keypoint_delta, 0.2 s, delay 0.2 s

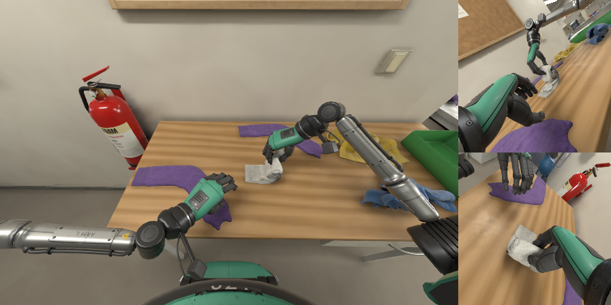R 164 423 330, 5 100 0, -99 5 15, 7, tips 16 37 124, 21 60 125, 4 58 125, -13 54 122, -28 56 109. L -6 431 205, 41 80 44, -53 60 -59, 44, tips 15 -17 125, 21 -76 125, 4 -76 125, -13 -76 121, -28 -79 109. Base. Head 0 43. Camera 1315, 0 75 66, 100 0 0

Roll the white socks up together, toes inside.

R452506503546486497560494493t500514495i500490497m500496499r500499500l500501500 L500500500502498503498503497t500500500m501500501l500500500 B500500500
